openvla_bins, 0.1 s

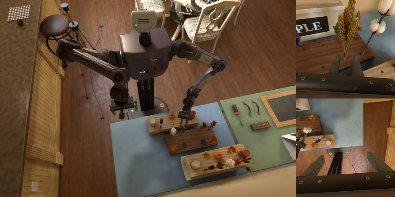R -127 70 991, 2 45 89, -98 18 -7, 110. L 276 230 1410, -18 97 15, -97 -20 13, 26. Base. Camera 1486, -3 -46 -89

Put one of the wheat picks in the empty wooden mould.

128 128 128 128 128 128 255 128 128 128 128 128 128 60 128 128 128
